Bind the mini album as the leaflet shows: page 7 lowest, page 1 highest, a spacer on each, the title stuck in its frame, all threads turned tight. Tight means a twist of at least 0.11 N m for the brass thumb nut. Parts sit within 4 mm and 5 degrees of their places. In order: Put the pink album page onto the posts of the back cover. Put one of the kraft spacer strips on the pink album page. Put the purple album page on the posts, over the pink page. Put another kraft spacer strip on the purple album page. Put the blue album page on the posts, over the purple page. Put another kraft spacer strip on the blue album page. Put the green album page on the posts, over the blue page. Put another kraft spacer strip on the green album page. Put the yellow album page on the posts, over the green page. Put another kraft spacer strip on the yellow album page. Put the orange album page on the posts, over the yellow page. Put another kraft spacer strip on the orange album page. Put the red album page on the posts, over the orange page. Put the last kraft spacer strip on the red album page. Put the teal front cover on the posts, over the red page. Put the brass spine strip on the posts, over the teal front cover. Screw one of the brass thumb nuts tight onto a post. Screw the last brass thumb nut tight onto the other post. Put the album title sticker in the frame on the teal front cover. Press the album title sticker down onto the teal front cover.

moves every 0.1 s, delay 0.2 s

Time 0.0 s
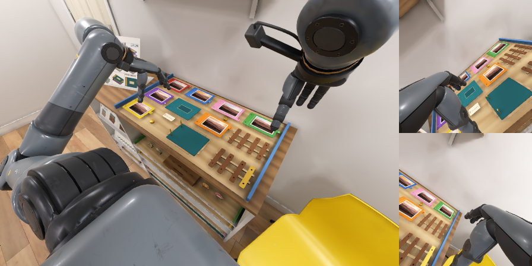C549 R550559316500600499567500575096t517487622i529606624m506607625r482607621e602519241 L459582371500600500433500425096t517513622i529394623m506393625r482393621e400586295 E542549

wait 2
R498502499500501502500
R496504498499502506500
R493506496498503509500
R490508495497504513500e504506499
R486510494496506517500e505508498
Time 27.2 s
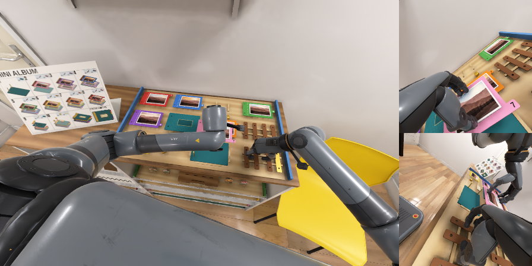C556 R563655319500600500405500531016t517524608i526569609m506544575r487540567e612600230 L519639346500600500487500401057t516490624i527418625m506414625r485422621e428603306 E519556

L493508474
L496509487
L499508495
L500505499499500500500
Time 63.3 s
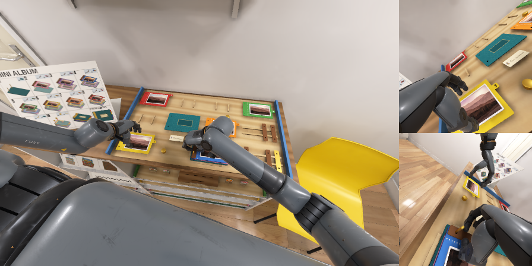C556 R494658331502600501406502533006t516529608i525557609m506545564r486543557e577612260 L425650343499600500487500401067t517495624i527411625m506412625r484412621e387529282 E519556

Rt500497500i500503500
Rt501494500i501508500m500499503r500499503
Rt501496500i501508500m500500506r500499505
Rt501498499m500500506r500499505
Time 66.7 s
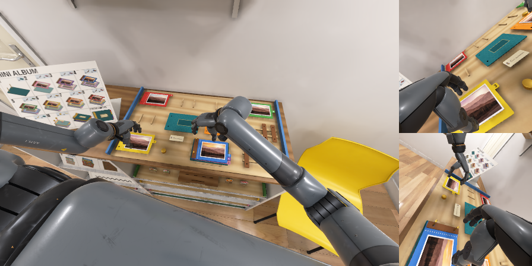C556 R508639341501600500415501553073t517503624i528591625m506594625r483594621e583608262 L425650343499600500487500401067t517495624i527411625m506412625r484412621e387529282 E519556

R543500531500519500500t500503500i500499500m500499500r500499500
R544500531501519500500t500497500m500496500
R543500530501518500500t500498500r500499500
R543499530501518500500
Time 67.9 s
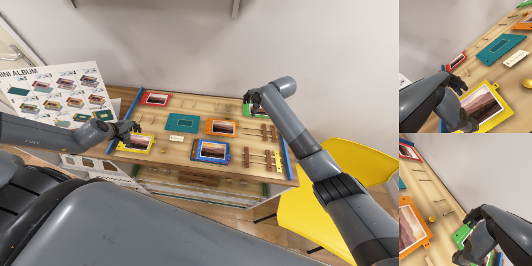C556 R565640382500600499482501598067t517505624i527588625m506588625r484589621e586600270 L425650343499600500487500401067t517495624i527411625m506412625r484412621e387529282 E519556

R537514526501518499500
R524520517500514499500
R510522508500509499500
R503518502501505499500
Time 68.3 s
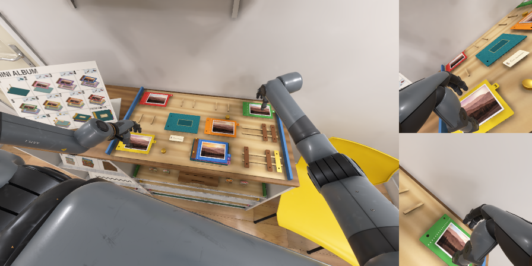C556 R582644394499600499509501600067t517505624i527588625m506588625r484589621e582592279 L425650343499600500487500401067t517495624i527411625m506412625r484412621e387529282 E519556

R500511500
R500506500
hold
hold
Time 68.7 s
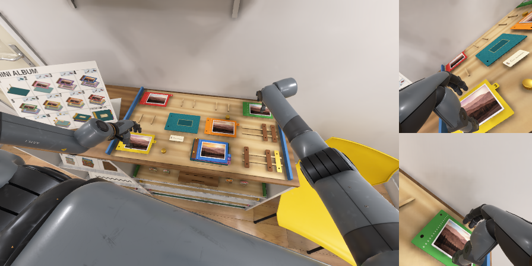C556 R584650395500600499515501599067t517505624i527588625m506588625r484589621e578591282 L425650343499600500487500401067t517495624i527411625m506412625r484412621e387529282 E519556

hold
hold
R499509500
R499518501
R499516501
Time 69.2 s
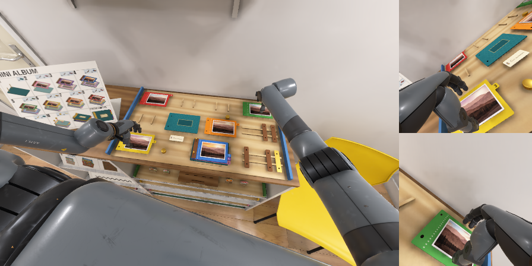C556 R583651395500600500515500599067t517505624i527588625m506588625r484589621e577591282 L425650343499600500487500401067t517495624i527411625m506412625r484412621e387529282 E519556

R499509501
R500503500501500500500
hold
hold
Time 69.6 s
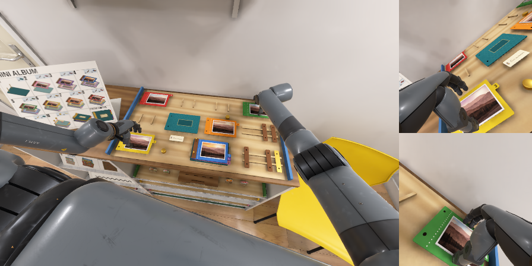C556 R583657396500600500515500599067t516505624i527588625m506588625r484589621e573589284 L425650343499600500487500401067t517495624i527411625m506412625r484412621e387529282 E519556

hold
R500501500t500502500i500497500m500497500r500498500
R500501500t500504500i499495500m500495500r500495500
hold
Rt500505500i499495500m500495500r500495500
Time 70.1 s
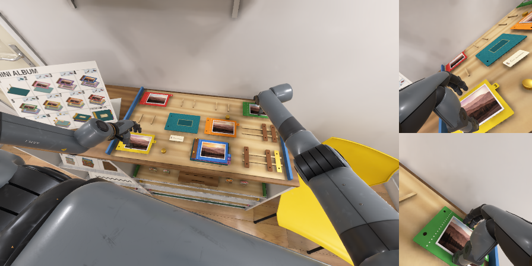C556 R583657396500600500515500599066t516505624i527587625m506588625r484588621e574590284 L425650343499600500487500401067t517495624i527411625m506412625r484412621e387529282 E519556

Rt500505500i500495500m500495500r500495500
Rt500505500m500495500
Rt501500500i500499500m500499500
Rt501505500i500498500m500498500r500497500
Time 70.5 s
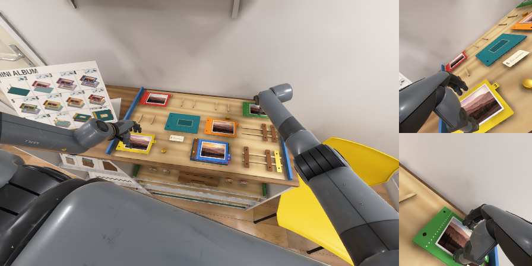C556 R583656396500600501515499599058t516509624i527582625m506585625r484582621e574590284 L425650343499600500487500401067t517495624i527411625m506412625r484412621e387529282 E519556

Rt501510500i500495500m500497500
Rt501514499i499493499m500496499
hold
Rr500499500
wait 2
R500498500
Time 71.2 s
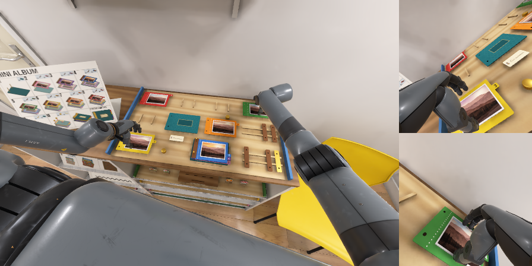C556 R583656396500600501515499599058t516509624i527582624m506585624r485578621e574590284 L425650343499600500487500401067t517495624i527411625m506412625r484412621e387529282 E519556

R500494500
R501484500
R499475498
R491466492
R482463483
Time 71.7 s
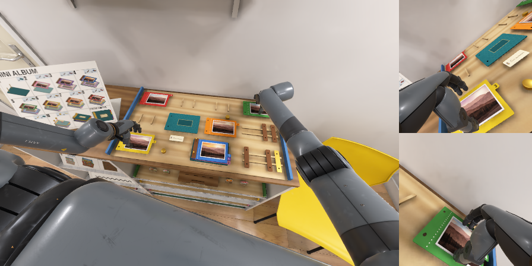C556 R583653395500600500515500599058t516509624i527582624m506585624r485578621e575591283 L425650342499600500487500401067t517495624i527411625m506412625r484412621e387529282 E519556

R472474473
R464489466
R460498463e503524474
R459501463
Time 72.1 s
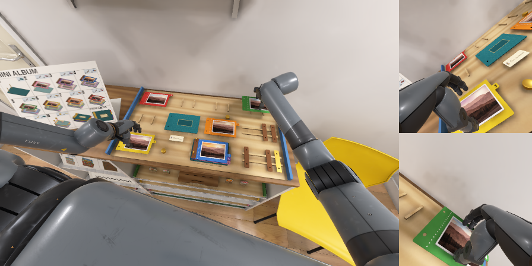C556 R576640389500600501515499599058t516509624i527582624m506585624r485578621e582598275 L425650343499600500487500401067t517495624i527411625m506412625r484412621e387529282 E519556

R460501463
R460501463
R459501463
R459501463
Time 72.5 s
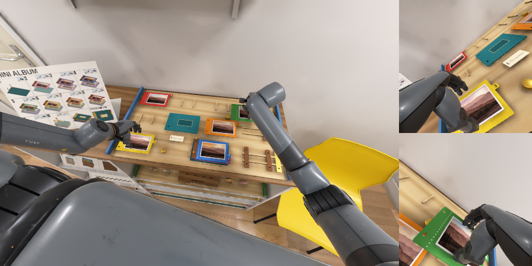C556 R559639373500600501515499599058t516509624i527582624m506585624r485578621e582608263 L425650343499600500487500401067t517495624i527411625m506412625r484412621e387530282 E519556

R459501462
R459501462498500500500e490512484
R459501463
R459501463
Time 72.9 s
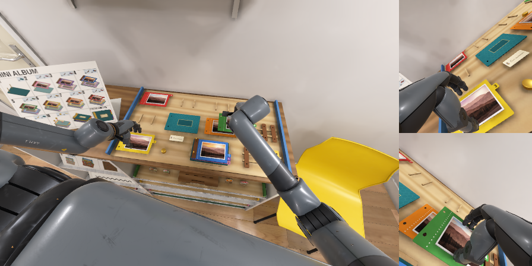C556 R542639356500600501515499599058t516509624i527582624m506585624r485578621e578615254 L425650343499600500487500401067t517495624i527411625m506412625r484412621e387530282 E519556

R459501463e493507489
R461502464e499503494
R469505471e498502495
R478508480
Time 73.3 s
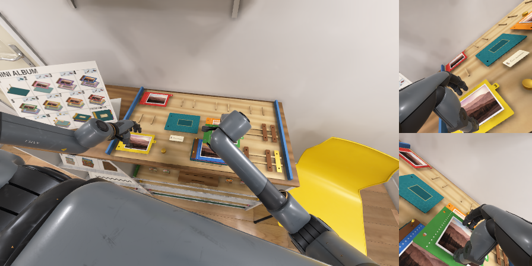C556 R525639340500600500516500599058t516509624i527582624m506585624r485578621e574619248 L425650343499600500487500401067t517495624i527411625m506412625r484412621e387529282 E519556

R488508490
R496508496500500500500
R499505499
R500502500
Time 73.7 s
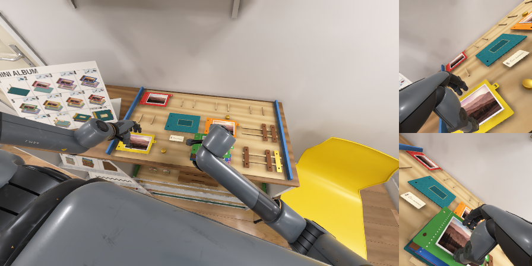C556 R515642331500600500516500599058t516509624i527582624m506585624r485578621e572621246 L425650343499600500487500401067t517495624i527411625m506412625r484412621e387530282 E519556

hold
R500500500
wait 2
R500500501
hold
R499501501
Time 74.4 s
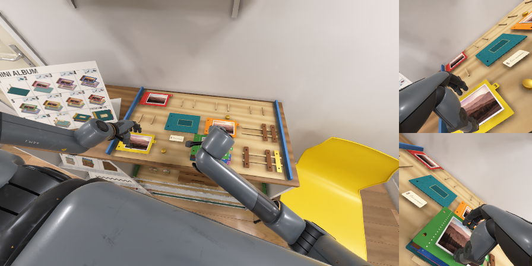C556 R514643331500600500515500599058t516509624i527582624m506585624r485578621e572621245 L425650343499600500487500401067t517495624i527411625m506412625r484412621e387529282 E519556

R500502500
R500502500
R500502500
R500504500
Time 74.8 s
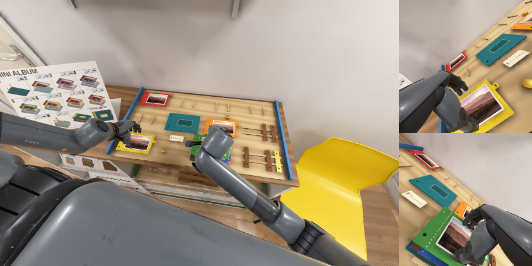C556 R514644331500600500515500599058t516509624i527582624m506585624r485578621e572621245 L425650343499600500487500401067t517495624i527411625m506412625r484412621e387529282 E519556

R500505500
R500506500
R500507499
R501509499
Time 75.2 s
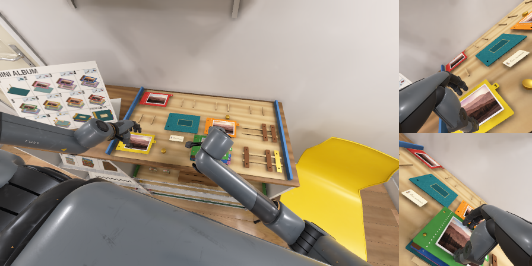C556 R514646331500600500515500599058t516509624i527582624m506585624r485578621e572621245 L425650343499600500487500401067t517495624i527411625m506412625r484412621e387529282 E519556

R501510500
R500511500
R500510500
R500508499
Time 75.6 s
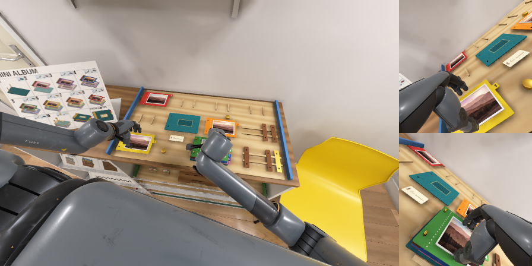C556 R514649331500600500515500599058t516509624i527582624m506585624r485578621e572621244 L425650343499600500487500401067t517495624i527411625m506412625r484412621e387529282 E519556

R500505499
R500502500
hold
hold
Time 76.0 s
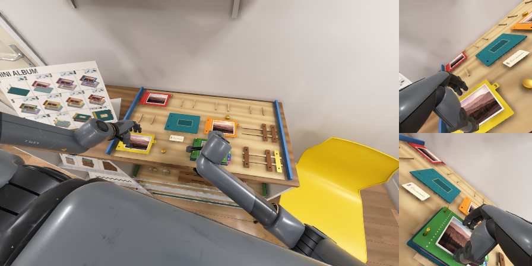C556 R514653331500600500516500599058t516509624i527582624m506585624r485578621e572621242 L425650343499600500487500401067t517495624i527411625m506412625r484412621e387529282 E519556

Rt501512500i500493500m500496500r500501500
Rt501505500i500498500m500499500r500505500
Rt501498500i500504500m500502500r499509500
Rt501495500i501506500m500503500r499510500
Rt501494500i501507500m500503500
Rt500496500i500503500
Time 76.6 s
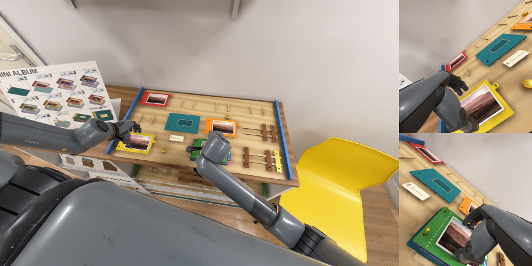C556 R514653331500600500515500599058t516510624i527583625m506586625r484582621e572621243 L425650343499600500487500401067t517495624i527411625m506412625r484412621e387529282 E519556

hold
hold
R500496500
R500490500
R500481500
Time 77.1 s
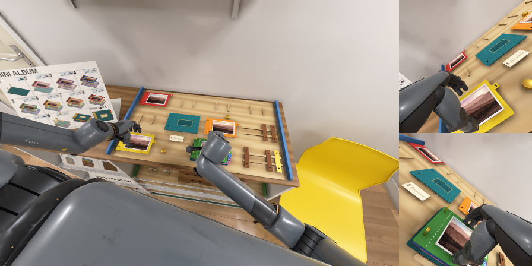C556 R514653331500600500515500599067t517505624i527588625m506589625r484589621e572621243 L425650343499600500487500401067t517495624i527411625m506412625r484412621e387530282 E519556

R500470499e500498508
R500472500e500497509
R500486500
R500497500500500500500
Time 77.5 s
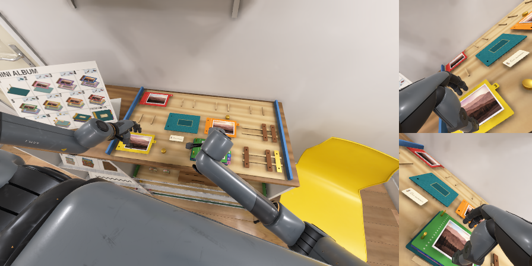C556 R514645331500600500515500599067t517505624i527588625m506589625r484589621e572621244 L425650343499600500487500401067t517495624i527411625m506412625r484412621e387529282 E519556

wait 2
Ri500501500m500499500
Rt500496500i501505501m500489498r501493499
Rt500490500i501511501m500467482r502472490
Rt500485499i501511500m500460464r503455467
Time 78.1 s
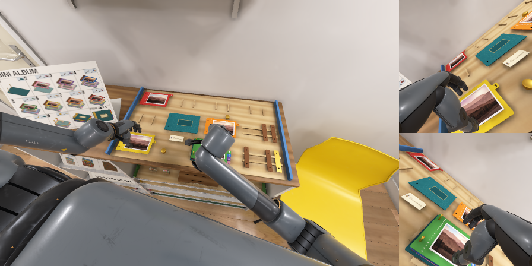C556 R514641331500600500515500599067t517505624i527588625m506589625r484589621e572621246 L425650343499600500487500401067t517495624i527411625m506412625r484412621e387530282 E519556

Rt500486498i501511498m500468459r503460453
Rm500486471r501479461
hold
Rm500498494r500499493
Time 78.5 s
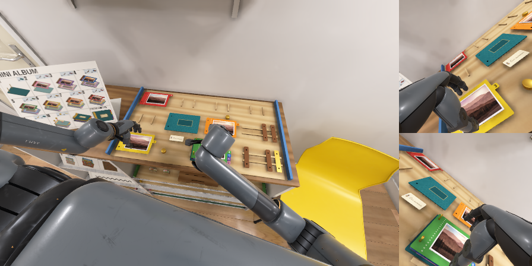C556 R514641331500600500515500599067t517491623i529601625m506548592r487545591e572621246 L425650343499600500487500401067t517495624i527411625m506412625r484412621e387530282 E519556

Rm500500495r500500495
R504498499500496500500t500505501i499490501r500501495
R512495497500489500500t500511502i498484501
R524496494500479500500i499485498
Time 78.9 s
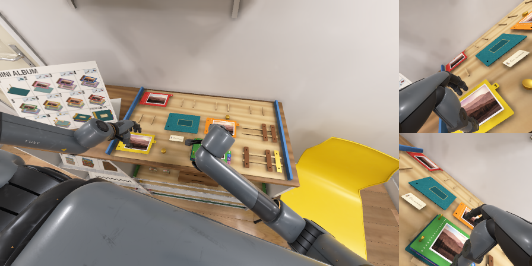C556 R514641331500600500515500599071t517487622i529605624m506543577r487539570e572621246 L425650343499600500487500401067t517495624i527411625m506412625r484412621e387530282 E519556

R537498491500469501500t500511500i499487491
R545499489500463501500t500511494i499487484
R546499488500462500500t500511490i499489487
R545500489500462500500t500512485i499490493
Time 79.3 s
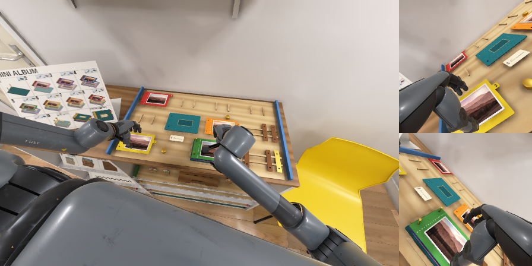C556 R524640329500600500485500599050t517498624i527586622m506544575r487540567e586617240 L425651343499600500487500401067t517495624i527411625m506412625r484412621e387530282 E519556

R545501489499462500500t500511488i499492498
R541509491499462501500t500511493i499495500
R533521493500462501500t500505499i500499500
R522528495500467501500t501503499i500494499m500500499r500500499
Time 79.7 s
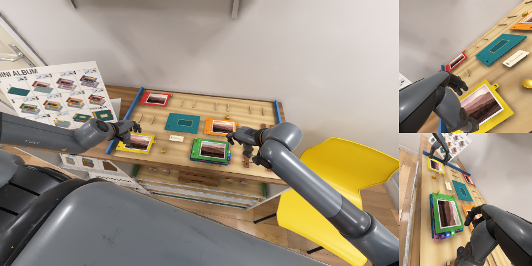C556 R543641323500600500434500575028t517514610i526572609m506544575r487540567e609602233 L425650343499600500487500401067t517495624i527411625m506412625r484412621e387530282 E519556

R511527498499475501500t500500499i500499500m500500501r500499500
R503520500499485500500t500503499m500500501
R500512500i500499499m500499500r500500501
R500507499500499500500t501507499i500494498m500500497r500501498
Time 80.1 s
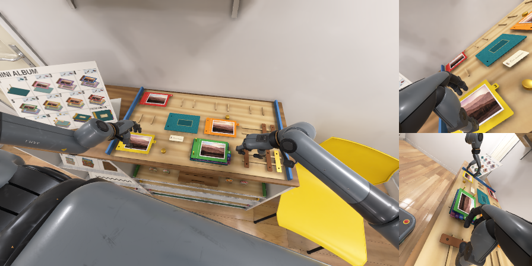C556 R553651321499600500407499536019t517520608i526567609m506544574r487540566e615594236 L425650343499600500487500401067t517495624i527411625m506412625r484412621e386530282 E519556

Rt500501500i500501500m500500499r500501500
R500501500t500501500
Rm500500502
Rm500500501
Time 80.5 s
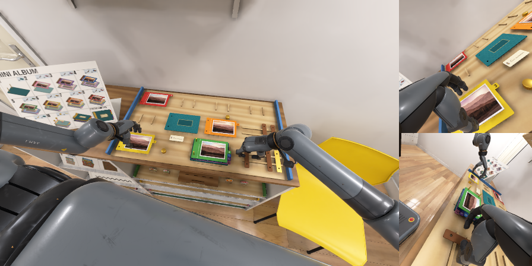C556 R553655321499600500405499531013t518525607i526565608m506544573r487541565e615594237 L425650343499600500487500401067t517495624i527411625m506412625r484412621e387530282 E519556

hold
hold
R501509500
R500518500
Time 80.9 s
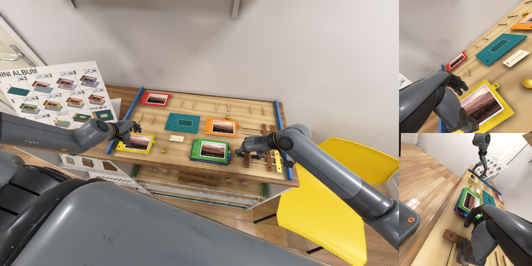C556 R553655321499600500405499531016t518524607i526569609m506544575r487541566e614595237 L425650343499600500487500401067t517495624i527411625m506412625r484412621e387530282 E519556

R500517500
R500510501
R500505500
hold
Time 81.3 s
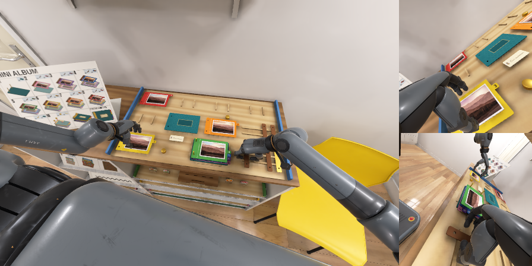C556 R553660321499600500405499531016t518524607i526569609m506544575r487541566e613596237 L425650343499600500487500401067t517495624i527411625m506412625r484412621e387530282 E519556

hold
hold
Rt500502500i500498500
Rt500505500i500495500
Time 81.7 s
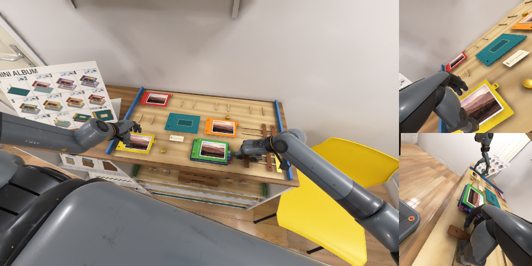C556 R553661321499600500405499531016t518524607i526569609m506544575r487541566e613597237 L425650343499600500487500401067t517495624i527411625m506412625r484412621e387530282 E519556

hold
Ri500495500
Ri500495500
Ri500495500
Rt500501500i500495500
